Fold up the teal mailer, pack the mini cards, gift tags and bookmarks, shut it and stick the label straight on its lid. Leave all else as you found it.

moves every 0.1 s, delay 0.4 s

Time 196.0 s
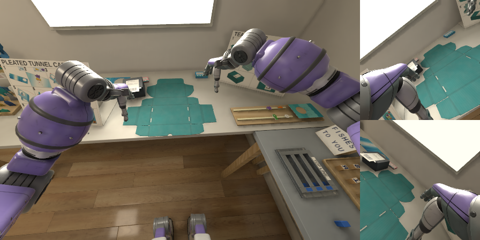C553 R536587370498600506470493595096t515488623i521606624m504606625r487607622e598549291 L448593335500600500507500400096t515512623i521394624m504394625r488393622e407582261

R499542527t500512500i500489500m500488500r500488500 L483534534497501500500
R499542527501499500500t500512500i500489500m500488500r500488500 L483535536498501500500
R500541523t500513500i500489500m500488500r500488500 L484534532498501500500
R500540518t500512500i500489500m500488500r500488500 L487533527
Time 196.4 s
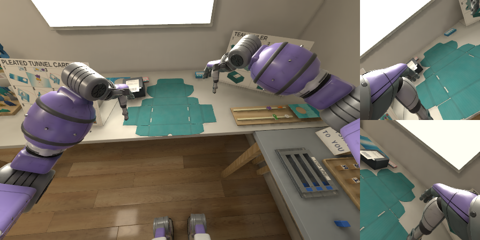C553 R536593374498600506470493595086t515496624i521597626m504598625r488598622e595551292 L446598340500600498507498400096t515512623i521394624m504394625r488393622e408582261

R500536510t500504500i500498500m500499500r500495500e484511504 L492531520500500500500
R500532503t501515498i500492499m500496499r500496500e490510501 L496528514500500500500
R500523500t500501500i500497500m500497500e494508499 L499520509
R500516498t500507499i500494499m500496499 L500514505
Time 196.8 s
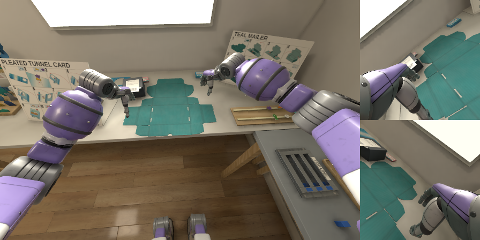C553 R535611384498600506469493595057t515511624i521583626m504583625r488583622e585558296 L439612353500600493505493400096t515512623i521394624m504394625r488393622e411582265

R500508499t501517496i500487498m500492499 L500507502
Rt500497500i500501500m500499500
Ri500504501
Rm500503501 L500500500
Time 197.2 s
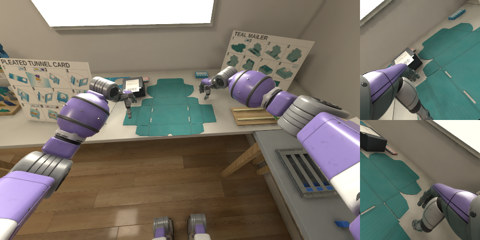C553 R535624387498600507469493595037t515523624i521574625m504576625r488576622e580563297 L436624360500600493505493400096t515512623i521394624m504394625r488393622e416583268

hold
R500502500 L500502500
R500504500 L500504500
R500506500 L500505500
